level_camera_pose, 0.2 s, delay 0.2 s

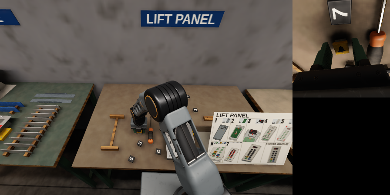R -42 731 424, 0 100 1, 100 0 -4, 46. Base. Camera 758, 0 72 70, 100 0 0
R489683356500600501600500496046 B500500500

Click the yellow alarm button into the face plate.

R489683356500600501600500496000
